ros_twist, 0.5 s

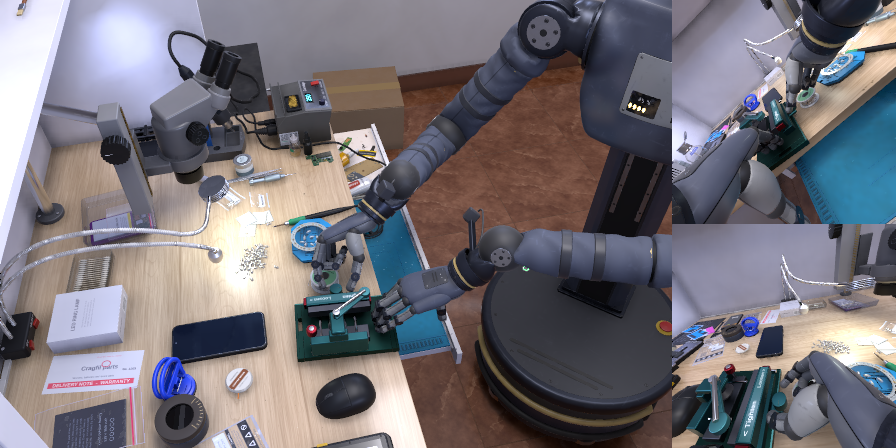R 598 -368 45, 64 32 -70, 45 -89 0, 22, tips 17 20 125, 15 70 125, 6 43 73, -10 40 63, -22 40 57. L 569 -227 17, 12 -14 -98, -62 76 -18, 96, tips 15 12 123, 21 -106 124, 4 -107 125, -13 -107 122, -28 -104 102. Camera 1154 75 923, -55 -43 -71, -57 82 -5

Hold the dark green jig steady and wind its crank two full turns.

right_twist: {linear: {x: -0.011, y: -0.011, z: 0.018}, angular: {x: 0.00, y: -0.01, z: 0.21}}
right_gripper: {position: 0.018}
right_thumb: {thumb_x: -0.005, thumb_y: 0.010, thumb_z: -0.001}
right_index: {index_x: 0.000, index_y: 0.000, index_z: 0.000}
right_middle: {middle_x: 0.000, middle_y: 0.000, middle_z: 0.000}
right_ring: {ring_x: 0.000, ring_y: 0.001, ring_z: 0.005}
right_little: {little_x: 0.001, little_y: -0.001, little_z: 0.004}
left_twist: {linear: {x: 0.000, y: 0.000, z: 0.000}, angular: {x: 0.00, y: 0.00, z: 0.00}}
left_gripper: {position: 0.089}
left_thumb: {thumb_x: 0.000, thumb_y: 0.000, thumb_z: 0.000}
left_index: {index_x: 0.000, index_y: 0.000, index_z: 0.000}
left_middle: {middle_x: 0.000, middle_y: 0.000, middle_z: 0.000}
left_ring: {ring_x: 0.000, ring_y: 0.000, ring_z: 0.000}
left_little: {little_x: 0.000, little_y: 0.000, little_z: 0.000}
